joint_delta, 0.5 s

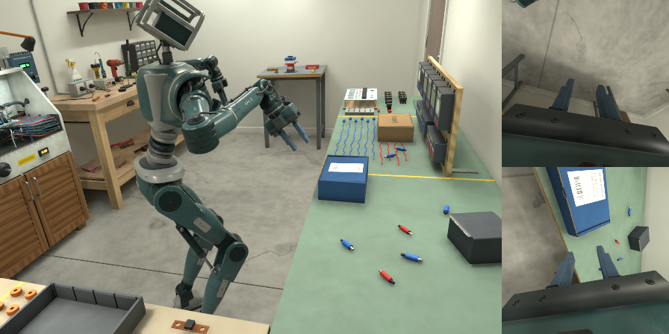R joints 108 112 -98 144 58 -92 -16, 300 -467 198, 41 -41 -82, 58 -57 58, 40. L joints 127 86 -121 129 -94 82 13, 375 350 181, 25 -1 -97, 48 87 12, 40. Torso joints 371. Base. Camera -320 -1437 607, 38 84 -39, 89 -44 -8

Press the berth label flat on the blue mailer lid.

done
